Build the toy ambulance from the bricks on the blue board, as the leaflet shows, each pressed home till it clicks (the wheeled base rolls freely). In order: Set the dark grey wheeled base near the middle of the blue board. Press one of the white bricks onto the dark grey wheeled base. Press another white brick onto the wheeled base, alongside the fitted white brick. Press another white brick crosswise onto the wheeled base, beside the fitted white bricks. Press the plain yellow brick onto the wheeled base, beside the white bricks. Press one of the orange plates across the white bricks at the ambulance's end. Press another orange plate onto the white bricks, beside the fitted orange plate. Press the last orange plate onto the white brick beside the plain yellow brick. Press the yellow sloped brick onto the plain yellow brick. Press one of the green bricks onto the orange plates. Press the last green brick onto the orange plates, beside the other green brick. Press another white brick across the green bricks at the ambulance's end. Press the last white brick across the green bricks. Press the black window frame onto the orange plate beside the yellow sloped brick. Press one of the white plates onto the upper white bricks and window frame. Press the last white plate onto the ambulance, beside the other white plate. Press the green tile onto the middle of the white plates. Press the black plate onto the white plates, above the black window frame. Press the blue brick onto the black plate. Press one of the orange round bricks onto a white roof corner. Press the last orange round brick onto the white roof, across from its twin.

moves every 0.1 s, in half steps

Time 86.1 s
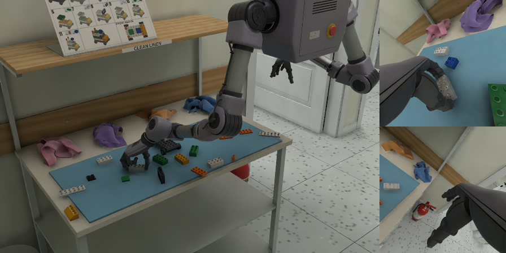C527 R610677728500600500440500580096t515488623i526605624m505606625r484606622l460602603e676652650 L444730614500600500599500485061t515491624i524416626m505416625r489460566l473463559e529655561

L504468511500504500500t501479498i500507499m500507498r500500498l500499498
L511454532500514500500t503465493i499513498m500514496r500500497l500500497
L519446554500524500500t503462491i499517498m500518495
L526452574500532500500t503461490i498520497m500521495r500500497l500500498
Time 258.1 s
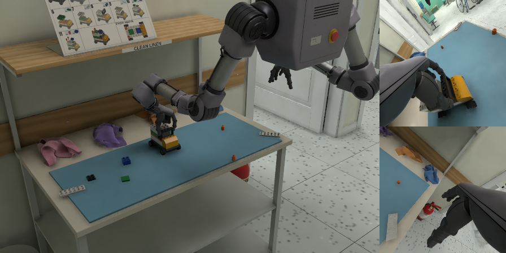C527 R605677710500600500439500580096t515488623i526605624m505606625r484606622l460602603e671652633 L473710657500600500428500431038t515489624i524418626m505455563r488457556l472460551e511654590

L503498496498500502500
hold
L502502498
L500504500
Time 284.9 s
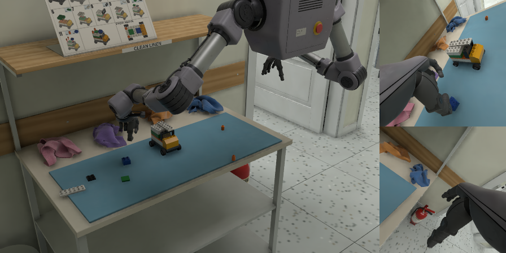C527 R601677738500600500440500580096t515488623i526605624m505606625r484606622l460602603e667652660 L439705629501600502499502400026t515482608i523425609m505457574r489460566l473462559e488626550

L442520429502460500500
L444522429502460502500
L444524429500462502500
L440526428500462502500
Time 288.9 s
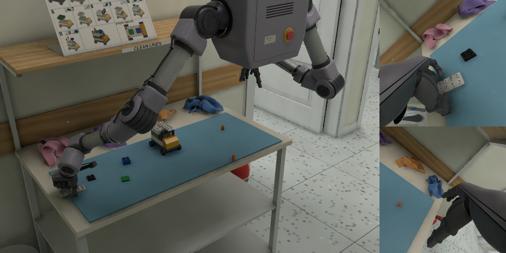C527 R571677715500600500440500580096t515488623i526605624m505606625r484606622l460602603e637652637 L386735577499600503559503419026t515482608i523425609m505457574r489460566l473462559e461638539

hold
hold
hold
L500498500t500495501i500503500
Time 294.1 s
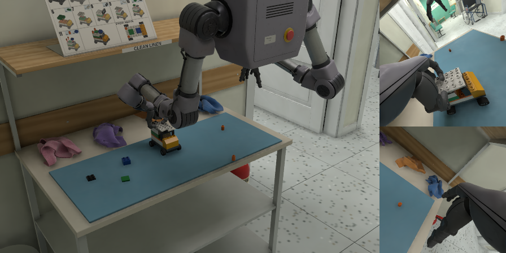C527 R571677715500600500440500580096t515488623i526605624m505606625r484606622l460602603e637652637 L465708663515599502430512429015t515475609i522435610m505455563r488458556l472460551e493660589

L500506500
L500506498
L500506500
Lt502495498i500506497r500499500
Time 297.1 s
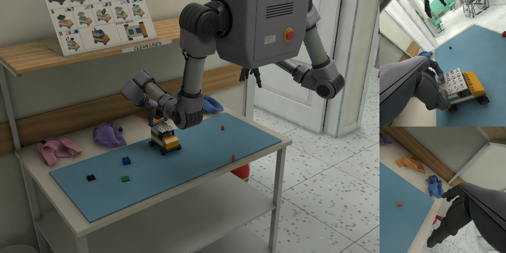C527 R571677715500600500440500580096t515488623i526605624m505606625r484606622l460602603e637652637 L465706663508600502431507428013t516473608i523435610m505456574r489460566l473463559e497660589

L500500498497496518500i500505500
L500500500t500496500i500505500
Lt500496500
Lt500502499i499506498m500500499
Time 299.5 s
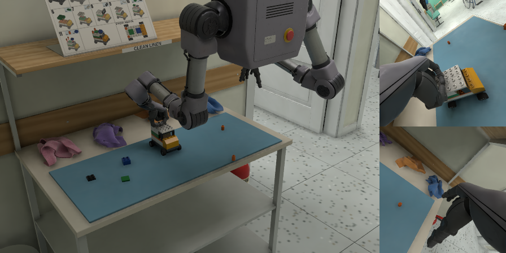C527 R571677715500600500440500580096t515488623i526605624m505606625r484606622l460602603e637652637 L464708662500600500433500426000t515462608i522444610m505456573r489460565l473463559e502661590

hold
hold
hold
R500500500 L500484500t500502500i500498499
L497470495t500505500i501495499
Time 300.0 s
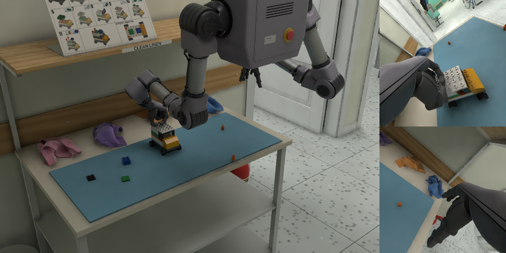C527 R571677715500600500440500580096t515488623i526605624m505606625r484606622l460602603e637652638 L464706662500600500433500426000t516464608i522443610m505456574r489460566l473462559e502661590

L485466471500506500500t500509501i501492500
L469474444500510500500t500511501i501490501
L455488419500514498500t500511501i501489500
L449500410500516498500t500510501i501490500
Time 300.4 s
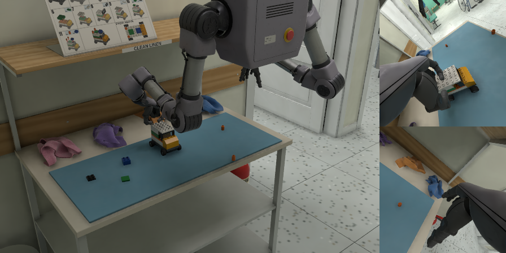C527 R571677715500600500440500580096t515488623i526605624m505606625r484606622l460602603e637652638 L460701655500600500429500429014t516474609i523434610m505456574r489460566l473462559e494661580

L448510405500518498500t500507501
L449516410502518498500t500504500
L449522408500518498500t500502499
L447524407500518498500i500499500
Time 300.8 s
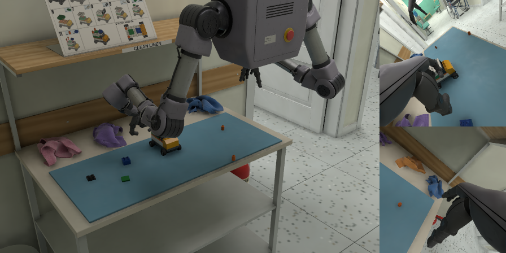C527 R571677715500600500440500580096t515488623i526605624m505606625r484606622l460602603e637652638 L450703636501600501421501439026t516482609i523426610m505456574r489460566l473462559e479655561

L451528410500516498500t500500499
L451530412502516498500
L453538412500516498500
L454542419500514498500
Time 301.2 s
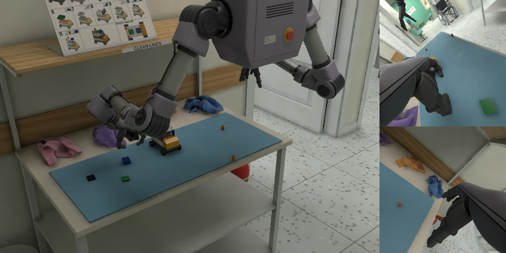C527 R571677715500600500440500580096t515488623i526605624m505606625r484606622l460602603e637652638 L438710615502600501413502450027t516482608i523425610m505456574r489460566l473462559e469647549

L465546435500512500500
L473544448500510500500
L483538471500506500500
L490530486
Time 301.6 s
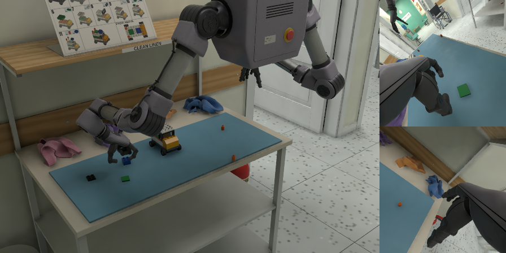C527 R571677715500600500440500580096t515488623i526605624m505606625r484606622l460602603e637652637 L432719604503600502410504456027t516482608i523425610m505456574r489460566l473462559e466645548

L497518495
hold
hold
L500500500
L502502498
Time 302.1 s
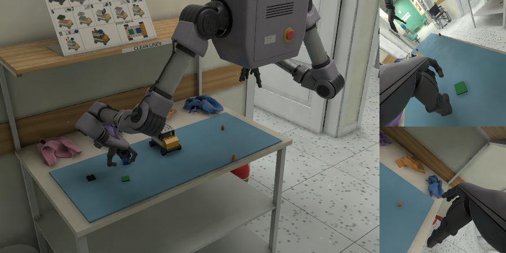C527 R571677715500600500440500580096t515488623i526605624m505606625r484606622l460602603e637652637 L432721604503600501410503456027t516482608i523425610m505456574r489460566l473462559e466646550

L506510489500502500500
L512522478
L512534476500502500500
L512542480
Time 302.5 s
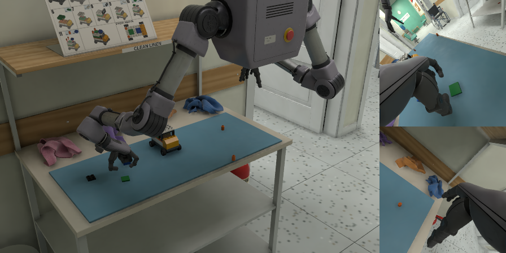C527 R571677715500600500440500580096t515488623i526605624m505606625r484606622l460602603e637652638 L433724601503600501410503457027t516482608i523425610m505456574r489460566l473462559e468647549

L506544489500502500500
L503544494
L500536500
L500528500
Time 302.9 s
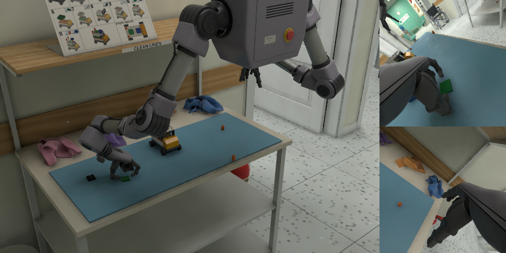C527 R571677715500600500440500580096t515488623i526605624m505606625r484606622l460602603e637652637 L435734599503600501409504458027t516482608i523425610m505456574r489460566l473462559e469649554

L500516500
L500506500
hold
hold
L502500500t500496501i500503500
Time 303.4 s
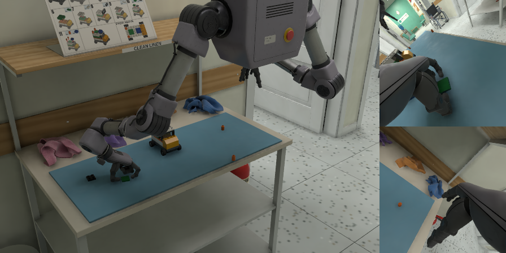C527 R571677715500600500440500580096t515488623i526605624m505606625r484606622l460602603e637652637 L434735599503600501409503458026t516482608i523425610m505456574r489460566l473462559e470650555

L502498500t499492501i499507500
Lt499489501i499510500
Lt500490500i499511500
Lt500495500i500502500
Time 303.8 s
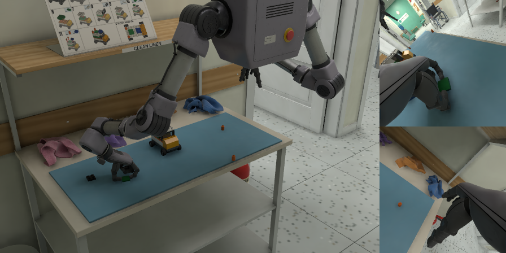C527 R571677715500600500440500580096t515488623i526605624m505606625r484606622l460602603e637652637 L435735599503600501409503458015t515474609i523433610m505456574r489460566l473462559e470650555

L500500500t501504499i500501498r500500499
Lt501502498i500504497m500500497r500500497l500500498
Lt501501498
Lt500496499i499505499m500500497r500500497l500500497
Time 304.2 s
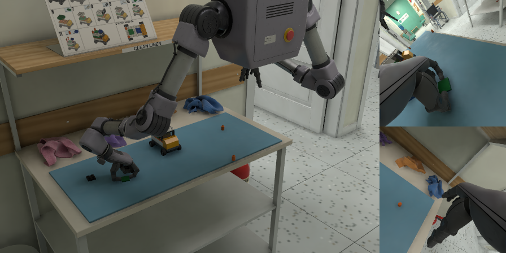C527 R571677715500600500440500580096t515488623i526605624m505606625r484606622l460602603e637652637 L435735599503600501409503458016t516476608i523434608m505456572r489460564l473462558e470650555

Li500503500m500500497r500500497
Lm500500497l500500498
L500498500m500500497r500500497l500500498
L500486500i500504499m500500497r500499498l500500498
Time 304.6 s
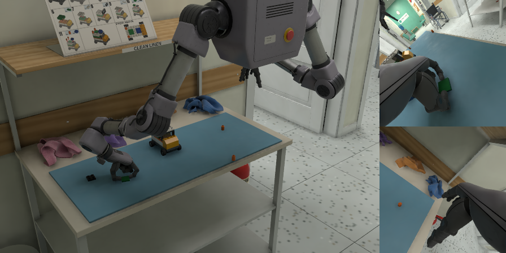C527 R571677715500600500440500580096t515488623i526605624m505606625r484606622l460602603e637652637 L435735599503600501409503458015t515475608i523434609m505456568r489460561l473462555e470650554

L501468504t501496499i500505499m500500497r500499498l500499498
L505446515500498500500
L511430528498496500500t501495498i500506498m500499498r500499498l500499498
L522424551498492500500
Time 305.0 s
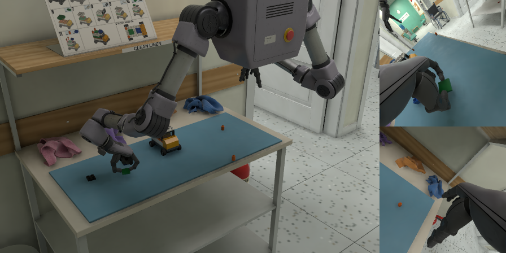C527 R571677715500600500440500580096t515488623i526605624m505606625r484606622l460602603e637652638 L436725602502600501410503457015t515475608i523435610m505456565r488459558l473461553e469647548

L531430566498490498500
L538440582496488497500m500500498r500499498l500499499
L541450589496488497500
L542458593496486497500
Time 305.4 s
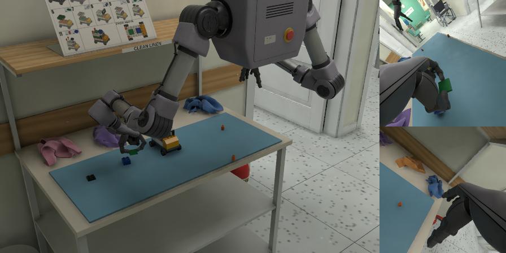C527 R571677715500600500440501580096t515488623i526605624m505606625r484606622l460602603e637652637 L442713614503600499413502451015t515475608i523435610m505455563r488458556l472461552e472650551

L542466595496486497500
L544472597496486497500
L543476599496486499500
L543480599496486499500
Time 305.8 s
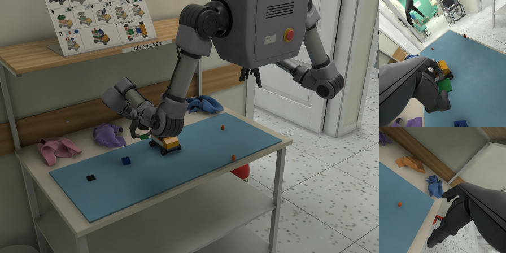C527 R571677715501600500440500580096t515488623i526605624m505606625r484606622l460602603e636652637 L452705636505600496419502441015t515475608i523435610m505455563r488457556l472460552e481657568

L544486597496486497500
L544492597496486497500
L542496595496486499500
L538500584496488499500
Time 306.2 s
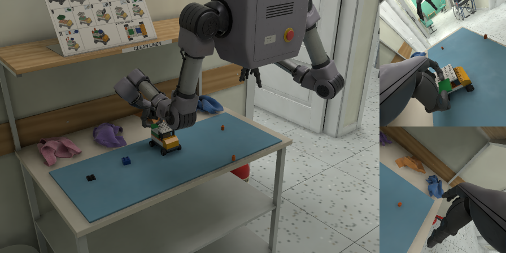C527 R571677715501600500440500580096t515488623i526605624m505606625r484606622l460602603e636652637 L461704656507600494426501433015t515475608i523435610m505455563r488457556l472460552e492660588

L531504568498490500500
L522510549498492500500
L515514531
L508510514
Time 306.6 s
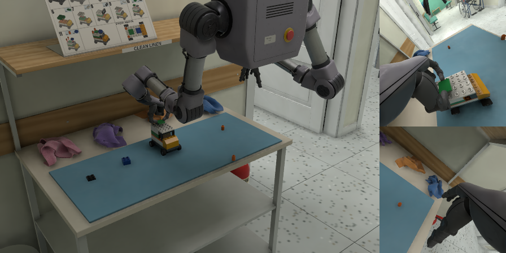C527 R571677715501600500440500580096t515488623i526605624m505606625r484606622l460602603e637652637 L466705666508599492429500429015t515475608i523435610m505455563r488457556l472460552e498658599

L501504504
hold
hold
L498504500504500499500
L496508499506502499500
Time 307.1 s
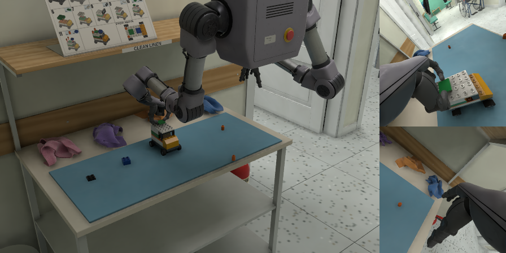C527 R571677715500600500440500580096t515488623i526605624m505606625r484606622l460602603e637652637 L466706668508599493429500429015t515475608i523435610m505455563r488457556l472460552e498658599

L496510497
L498506500
L500506500t500495499l500499499
L500506500
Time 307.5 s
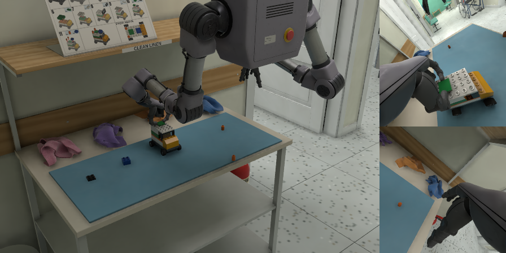C527 R571677715500600500440500580096t515488623i526605624m505606625r484606622l460602603e637652637 L465707668508600495429502430015t515475608i523435610m505455563r488457556l472460551e497659598

hold
hold
hold
L500504500
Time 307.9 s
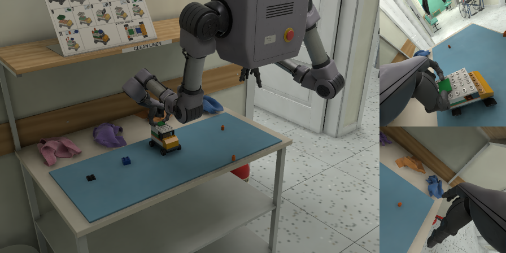C527 R571677715500600500440500580096t515488623i526605624m505606625r484606622l460602603e637652637 L466708668508600495429503430015t515475609i523435610m505455563r488457556l472459551e497659598

hold
hold
L500506498
hold
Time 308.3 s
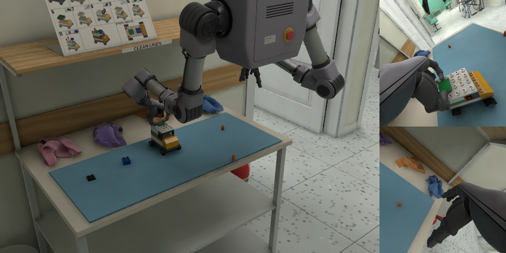C527 R571677715500600500440500580096t515488623i526605624m505606625r484606622l460602603e637652637 L465708668508600495429502430015t515475609i523435610m505455563r488457556l472459551e497658599

hold
hold
hold
L500502498t500498500i500503499
L500500500t500501500i500501500
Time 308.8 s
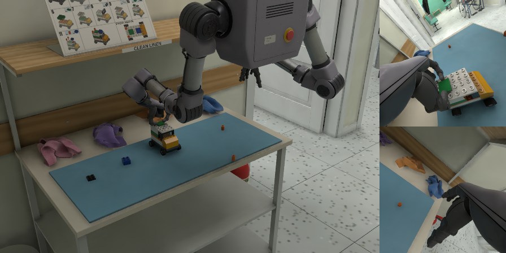C527 R571677715500600500440500580096t515488623i526605624m505606625r484606622l460602603e637652637 L465708668508600495429502430015t515475609i523435610m505455563r488457556l472459551e497658599

L500500500500500502500i500499500
L500498500t500501500
L500488500t500501500i500498500
L500478500t500502500i500496500m500500502r500501502l500501501
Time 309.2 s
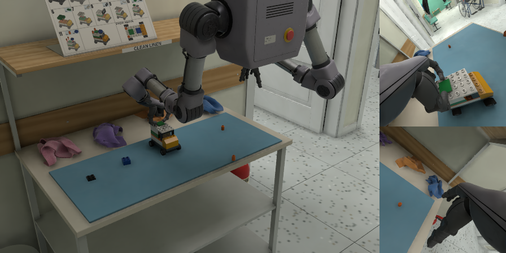C527 R571677715500600500440500580096t515488623i526605624m505606625r484606622l460602603e637652637 L465706668507600495429502430017t515476608i523433610m505455563r488457556l472459551e498659599

L500480500t501504500i501494500m500501506r500501505l500501504
Lt501503500m500502507r500501505
Lm500501507r500501505l500501505
Lm500500506r500501505l500501504
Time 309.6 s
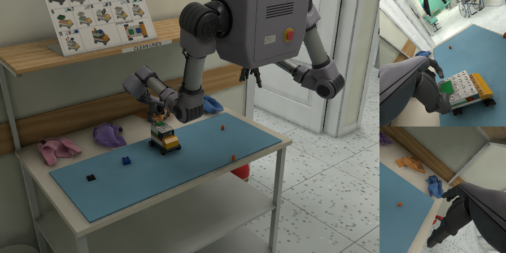C527 R571677715500600500440500580096t515488623i526605624m505606625r484606622l460602603e637652637 L465704668507600495429502430022t516480608i523428610m505457571r489459562l473461556e498659599

Lt500498500i500502500r500501505l500502505
L502500500505494507500t500494500i500506500
L502500498510490514500t500491500i499509500m500500501
L505500497508492512500t500490500i499511500
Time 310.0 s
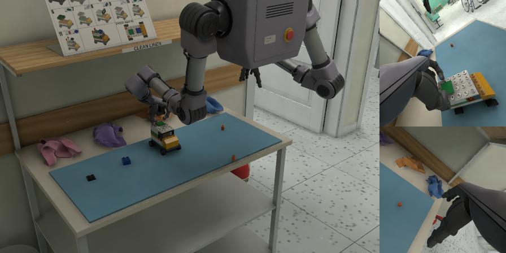C527 R571677715500600500440500580096t515488623i526605624m505606625r484606622l460602603e637652638 L465704668503600499431501427015t516475608i523433610m505457574r489460566l473463560e501659597

Li499510500
Lt500495500i500505500
Lt500496500i500504500
Lt500504500i500503499
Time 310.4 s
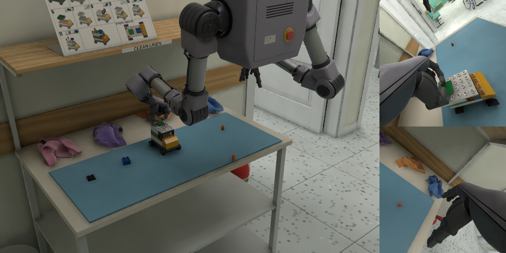C527 R571677715500600500440500580096t515488623i526605624m505606625r484606622l460602603e637652638 L465704668500600500432500427001t516466609i522443610m505457574r489460566l473463560e502660596

Lt500497497i499509495m500500498r500500498l500500498
Lt500500499i500500499m500499500r500500501l500500499
L498502500t500495500i500498501m500500501r500500501l500499500
L500508500t501494498i500502499m500500499r500500499l500499500
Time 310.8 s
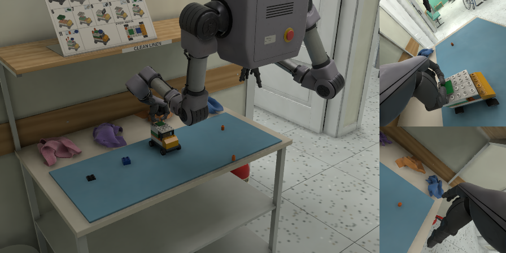C527 R571677715500600500440500580096t515488623i526605624m505606625r484606622l460602603e637652637 L465705668500600500432500427000t516465608i522445609m505456574r489460566l473462559e502660596

L500512500t500500501i500498501m500500501r500501500l500500501
L500514500t500500501r500501500
L500514500m500500501r500500501
L500514498i500499501
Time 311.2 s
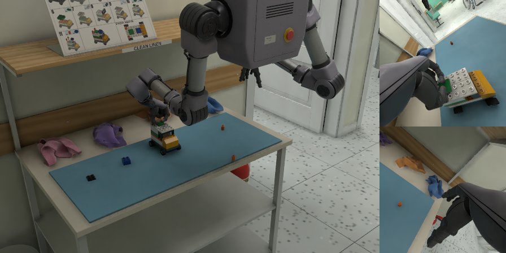C527 R571677715500600500440500580096t515488623i526605624m505606625r484606622l460602603e637652637 L465707668500600500432500427000t516464608i522444609m505456574r489460566l473462560e502660596

L501512496
L503514494498500500500
L503516492
L503516494t499501501
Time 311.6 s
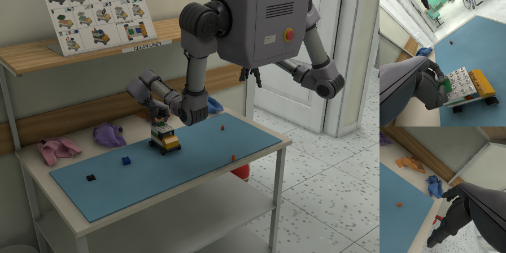C527 R571677715500600500440500580096t515488623i526605624m505606625r484606622l460602603e637652637 L465708668501600500432500427000t516463607i522444609m505456574r489460566l473462560e502660596

L503516492t499501502
Lt499501501
L503514494t500499500i500501500m500500499r500500499l500500499
L503508496t501496499i500504499m500500497r500500497l500500497
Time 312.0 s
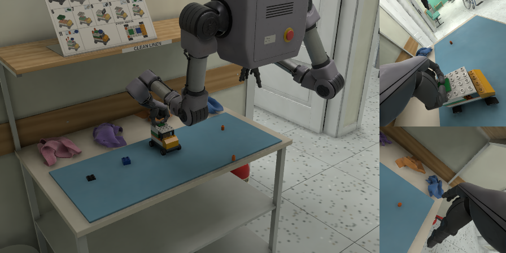C527 R571677715500600500440500580096t515488623i526605624m505606625r484606622l460602603e637652637 L465708668501600500432500427000t516462606i522445608m505456574r489460566l473462560e502660595

L500502500t501494498i500505498
L500496502t501495499m500500497r500500497
L499490504502500502500i500502500m500500497r500500497l500500498
L500484502t499505503i500496503m500500503r500500503l500500503
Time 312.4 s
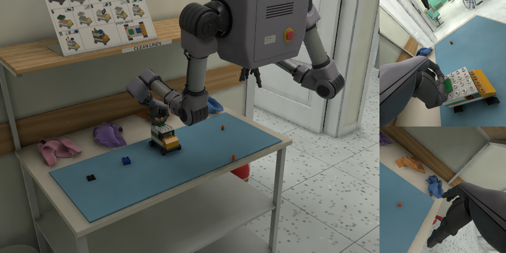C527 R571677715500600500440500580096t515488623i526605624m505606625r484606622l460602603e637652637 L465708668500600500432500427000t516459606i521448607m505456570r489460562l473462556e502660596

L500482500500500500500l500500503
L500488500
hold
Li500499500
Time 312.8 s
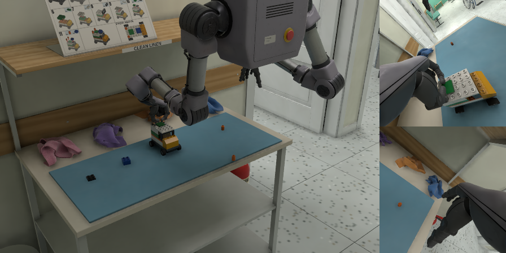C527 R571677715500600500440500580096t515488623i526605624m505606625r484606622l460602603e637652638 L465705668500600500432500427000t515463609i522444610m505456574r489460566l473462559e502660596

L500496500t500502500i500498500
L496480497500498500500t500505500i500494500
L490466490500494500500t500508500i501492500
L467470466500482500500t500511501i501490500
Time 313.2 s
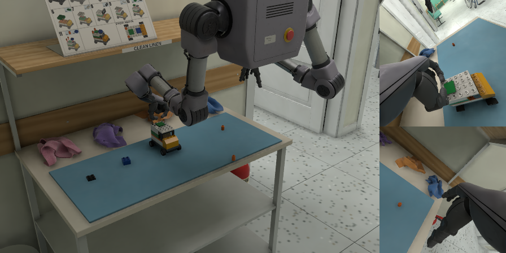C527 R571677715500600500440500580096t515488623i526605624m505606625r484606622l460602603e637652638 L465702667500600500434500425005t515468609i522439610m505456574r489460566l473462559e502660595

L447484446500472500500t500511500i501489500
L433496431500464500500t500511500i501489500
L431502429502462498500t500507500
L432508427502460498500t500504500
